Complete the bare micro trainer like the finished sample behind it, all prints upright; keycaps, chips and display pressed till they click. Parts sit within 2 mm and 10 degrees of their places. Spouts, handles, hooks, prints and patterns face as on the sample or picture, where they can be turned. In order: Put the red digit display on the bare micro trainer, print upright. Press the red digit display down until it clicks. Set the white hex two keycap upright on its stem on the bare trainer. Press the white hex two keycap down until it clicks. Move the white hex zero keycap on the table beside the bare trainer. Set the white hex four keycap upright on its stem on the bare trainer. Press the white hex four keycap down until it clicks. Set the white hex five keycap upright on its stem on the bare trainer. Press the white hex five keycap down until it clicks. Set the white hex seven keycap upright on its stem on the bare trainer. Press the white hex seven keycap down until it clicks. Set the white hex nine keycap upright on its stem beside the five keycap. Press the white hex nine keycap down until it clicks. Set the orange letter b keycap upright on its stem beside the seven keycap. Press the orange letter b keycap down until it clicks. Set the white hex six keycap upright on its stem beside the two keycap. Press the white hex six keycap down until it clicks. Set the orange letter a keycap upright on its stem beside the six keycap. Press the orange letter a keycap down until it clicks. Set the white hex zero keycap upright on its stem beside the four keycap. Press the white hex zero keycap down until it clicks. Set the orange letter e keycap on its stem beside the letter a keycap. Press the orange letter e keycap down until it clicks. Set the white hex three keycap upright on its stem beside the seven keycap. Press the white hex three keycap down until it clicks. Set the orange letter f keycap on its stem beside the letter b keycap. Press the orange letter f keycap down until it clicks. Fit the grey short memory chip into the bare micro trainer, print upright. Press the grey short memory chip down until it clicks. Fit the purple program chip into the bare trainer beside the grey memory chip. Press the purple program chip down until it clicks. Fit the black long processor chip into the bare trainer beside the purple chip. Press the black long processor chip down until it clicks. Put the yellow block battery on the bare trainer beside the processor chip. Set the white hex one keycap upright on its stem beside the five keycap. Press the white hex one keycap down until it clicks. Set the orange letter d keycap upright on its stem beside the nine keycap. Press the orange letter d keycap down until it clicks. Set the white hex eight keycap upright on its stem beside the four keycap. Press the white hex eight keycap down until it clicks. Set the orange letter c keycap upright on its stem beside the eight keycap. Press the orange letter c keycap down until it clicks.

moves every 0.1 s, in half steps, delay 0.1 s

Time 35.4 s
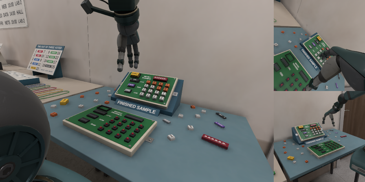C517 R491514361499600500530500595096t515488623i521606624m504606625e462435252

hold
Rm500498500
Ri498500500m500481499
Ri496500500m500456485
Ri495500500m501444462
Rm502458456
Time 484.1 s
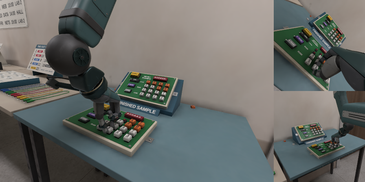C517 R480558339506600497548500588008t515530624i516562625m507543572e486424343

Ri499514500
R503502504i499514501
Ri498514501
Ri498515502
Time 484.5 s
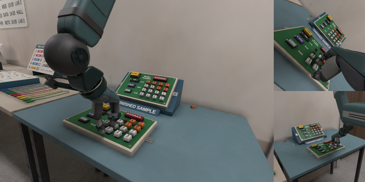C517 R479558339506600496548500588018t515522624i516567623m507543574e486424343

R503502504i498515502
R503498504i498516502
R503492504i498516502
R501486498502510505500i498516502
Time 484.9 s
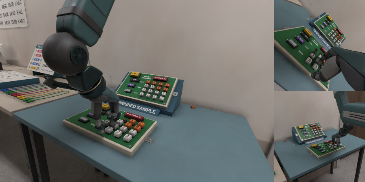C517 R479557338506600496548500588020t515522624i516570624m507543574e486424343

R495482491505526518500
R488486483504540529500i500495500
R484492481505546531500i501489499
R488502483503538526500i501489499
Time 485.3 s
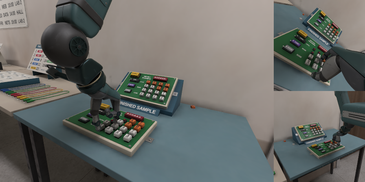C517 R477554337492600499564506577026t515522624i514581626m507543574e486420342

R494508490502522514500
R499514497i501497500
R500520500500500500500
R500522500i500499500
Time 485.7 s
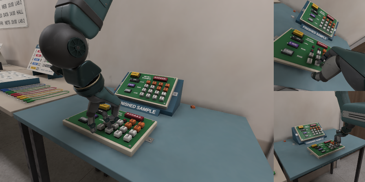C517 R475556335483598503573511567021t515522624i515572625m507543574e487421342

R498528499
R496528498
hold
Ri499505503
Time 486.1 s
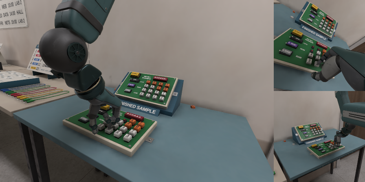C517 R476557336485599505574508567019t515522624i516568623m507543574e488423342

Ri499506503
Ri499507503
Ri499508503
hold
R493518497t500502500i499504501
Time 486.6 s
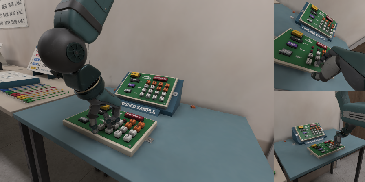C517 R476557336485599505574507567019t515522624i516568624m507543574e488423342

R493502497t500503500i499502501m500500499
R495490497
R496478498i500499500m500500498
R496476513497494501500t500502500i500498500
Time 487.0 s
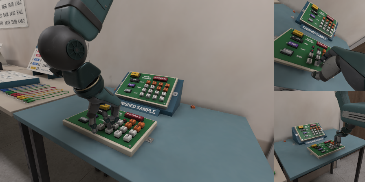C517 R476556335484599504573509567018t515524624i515571626m507543574e488422342

R491486538498486499500
R487496569499478497500i500498500m500500501
R483500596500470496500m499500502
R478500616501466494500
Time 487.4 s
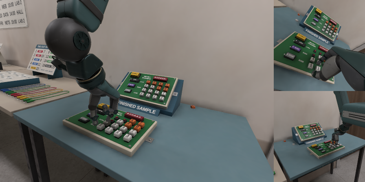C517 R474553342484599501567510573015t516526624i515569626m507543572e482415344

R474500629501464494500
R472498637502466492500
R472498637502468492500
R472498637502470492500
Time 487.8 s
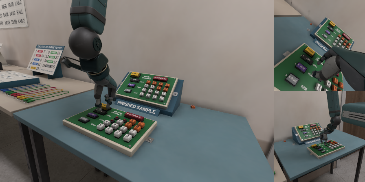C517 R470553367489599498548507587015t516526624i515568626m506543574e468411349

R470500636502472492500
R470500636502474492500
R473500636503476493500
R473500636503478493500
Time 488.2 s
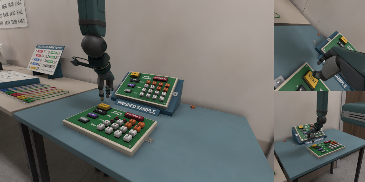C517 R465553391494600497532505595015t516526624i515568626m506543574e459412352

R473500636503480493500
R474498634503482493500
R472498633503482493500
R474500623503484493500
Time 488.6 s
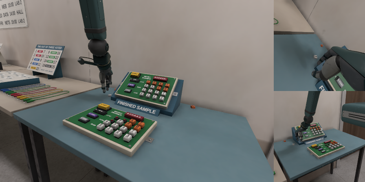C517 R460553423500600498515502599015t516526624i515568626m506543574e453420356

R479504608503486493500
R484512579504490495500
R490520548
R496520522
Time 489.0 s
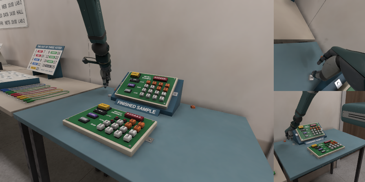C517 R455553445505600499505501600015t516526624i515568626m506543574e449434358

R500512509
hold
R501502498500500500500
hold
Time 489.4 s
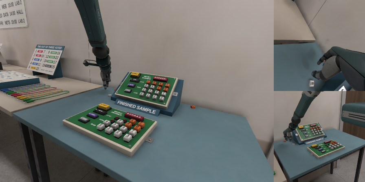C517 R455556448505600500504500600015t516526624i515568626m506543574e448439359

R500500500
B504500500
B517500500
B533500500
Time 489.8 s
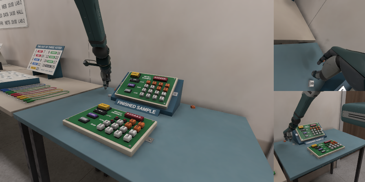C517 R455556448505600500504500600015t516526624i515568626m506543574e448439359

B544500500
B544500499
B535500499
B518500500
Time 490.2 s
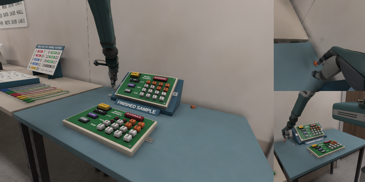C517 R465557463505600500505500600015t516526624i515568626m506543574e457439372

hold
hold
hold
hold
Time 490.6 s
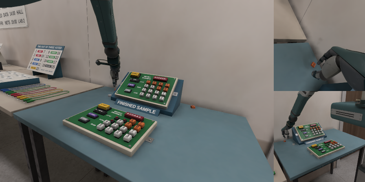C517 R465556464505600500504500600015t516526624i515568626m506543574e459439376

hold
hold
hold
hold
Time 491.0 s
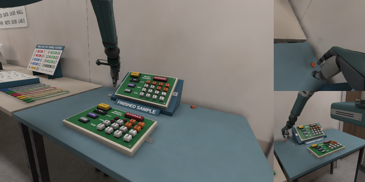C517 R466556465505600500504500600015t516526624i515568626m506543574e459439376

hold
R501500507
R503500517
R504506529
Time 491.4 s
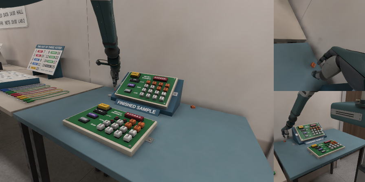C517 R466556466505600500504500600015t516526624i515568626m506543574e459440376

R505512536
R504516529
R503514517
R501508507
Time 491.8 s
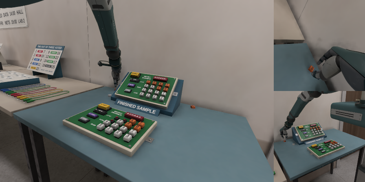C517 R466558471505600499504500600015t516526624i515568626m506543574e459449375

hold
hold
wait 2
R500506500
R499514502
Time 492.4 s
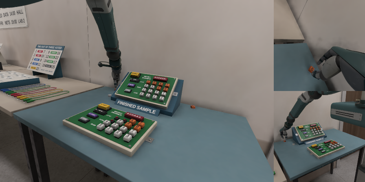C517 R467559472505600500504500600015t516526624i515568626m506543574e459451375

R498524504
R498530504499502502500
R499528502
R500518500
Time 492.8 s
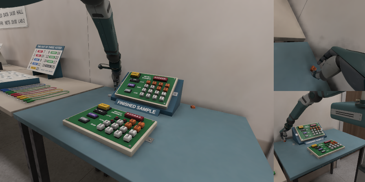C517 R466564473504600499505500600015t516526624i515568626m506543574e459458373

R501508498
R500502500
hold
hold
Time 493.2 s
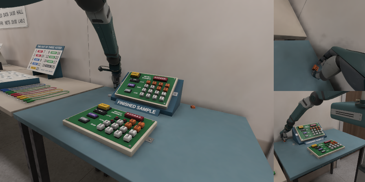C517 R466566473504600499505500600015t516526624i515568626m506543574e459462372

hold
Rt500505500i500494500
hold
Ri500494500
Rt499504500i500494500
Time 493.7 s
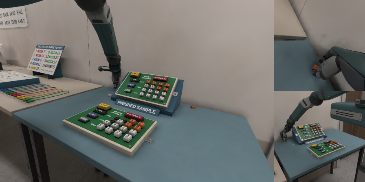C517 R466566473504600499505500600009t516530624i516563626m506543574e459462372

Rt499504500i500494500
Rt499500500i500498500
Rt500501499i500498499m500500499
R499502497
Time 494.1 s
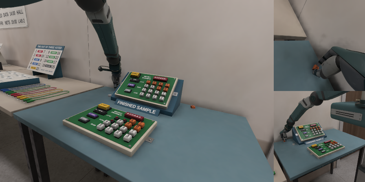C517 R466566473504600500505500600006t515531625i515560626m506543574e459462372

R495502493
R488500488500498500500t501501500m500500499
R476500475500496500500
R465500466500494500500
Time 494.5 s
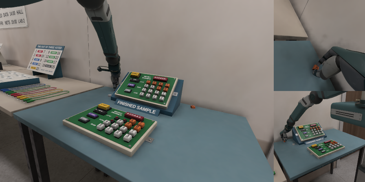C517 R465566471504600500505500600007t515530624i516560626m506543573e458459373

R460500459500494500500
R460500459500494500500
R469500467
R479500479
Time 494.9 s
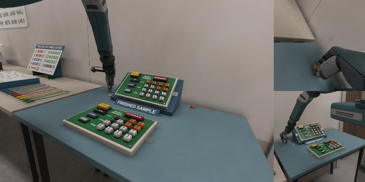C517 R457566463504600500500500600007t515530625i516560626m506544573e455448375

R491500491499506506500
R499500497501516512500
R504502500502532523500
R505502498504546533500
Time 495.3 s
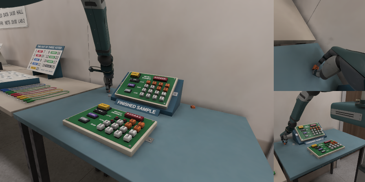C517 R455566461499600501507499600007t515530625i516560626m506544573e454446376

R507504495512558544500
R508504493519564549500
R509504491523560549500
R506506492524548543500
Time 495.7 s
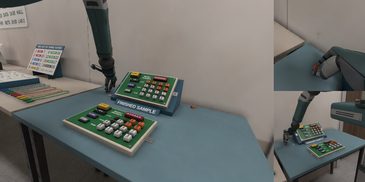C517 R455566461471594516547499588007t515530625i516560626m506544573e456445376

R505504494521534530500
R504504497515520520500
R501504498506510510500
R501502498
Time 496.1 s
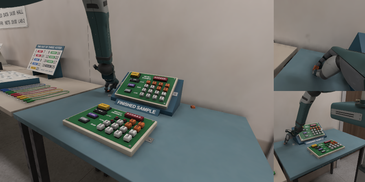C517 R456566461459584535565500576007t516530625i516560626m506544573e457447375

hold
hold
R499500502496494494500i500499500
R498498504491486487500t499500500i500501500
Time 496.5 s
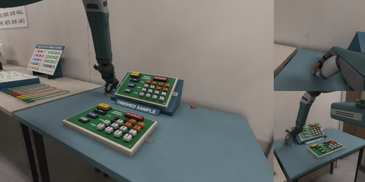C517 R456567460459584535565500576007t516530625i516560626m506544573e457447375

R497496505483474476500t500498500i500502500
R497496507479462465500t500495500i500505500
R494496508478446454500t499491500i499511500
R490496506478432445500i499509500m500500501
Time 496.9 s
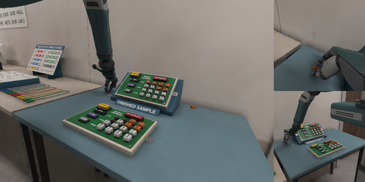C517 R456566461471594517548499588011t517527625i516563626m506544573e457445376

R487496505483420439500
R486496502492412434500t499499500i500501500
R487498500504410431500t499502500
R487500496513412431500
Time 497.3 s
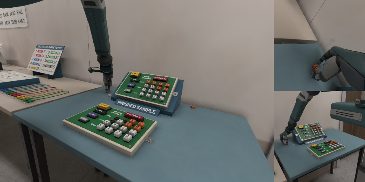C517 R455566461510599502491499600021t515521625i515570626m506544574e454445376

R486504491524420432500
R490506489531430435500
R493508488536446444500
R494508488533460454500
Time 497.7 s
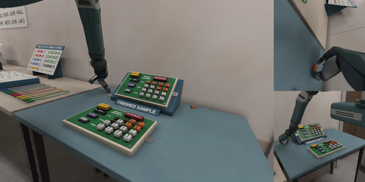C517 R454566461545583534441499581019t515523625i515570626m506544574e450445376

R497506492526474468500
R500504496518486480500
R500502500511494490500
hold
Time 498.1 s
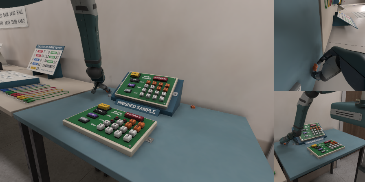C517 R453566460553565555428500570019t515523625i515570626m506544574e449449376

hold
hold
R499500497t500506500i500494500
hold
Rt500506500i500493500
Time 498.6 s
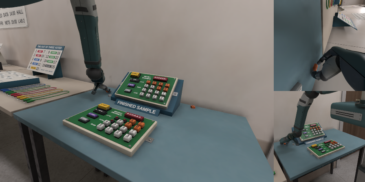C517 R453567460553564555428500569015t515526625i515567626m506544574e449450375

R500500500500500500500t500505500i500493500
Rt500505500i500493500
Rt500505500i501493500
Rt500502499i500497499
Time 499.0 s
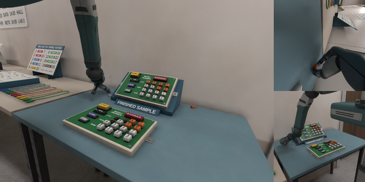C517 R453567460553564556428500569006t515531625i515560626m506544574e449450375

R500500500497500501500m500500499
R499498502492504507500
R501498503486510515500
R504496506475522528500
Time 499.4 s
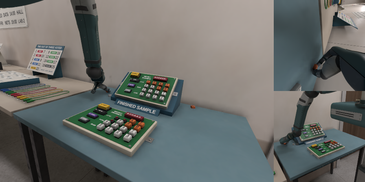C517 R453567460552566553429500570006t515530625i516560626m506544573e449449376

R505494509467536542500
R508494511462552555500
R508494511464568565500
R509496509472580568500
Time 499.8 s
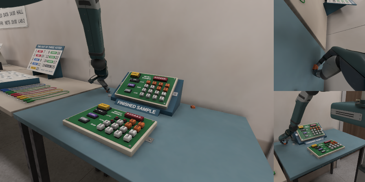C517 R454566461537591521452499588007t514530624i516560626m506544573e450445376

R511498505483586567500
R513500502495588566500
R512502497504588566500
R512504494515586565500
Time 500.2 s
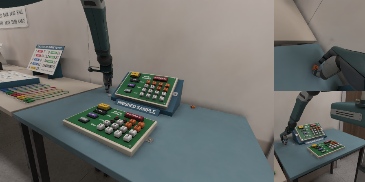C517 R454566461495600501512499599007t514530624i516560626m506544573e454445376

R510506489524582565500
R508506488532568558500
R505506489532552549500
R503506493527534535500
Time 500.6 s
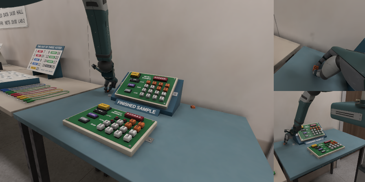C517 R455566460462587530561500580007t514530624i516560626m506544573e456445376

R503506495520522523500
R502504496513510511500
hold
hold
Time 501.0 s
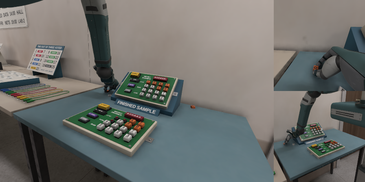C517 R455566460455577545571500570007t515530624i516560626m506544573e457449375

R500500500495494493500t501502500i500499500m500500499
R499498502487488485500t500501500
R497496505479476474500t500499500i500501500m500500501
R494496508471462464500t500497500i500503500m500500501
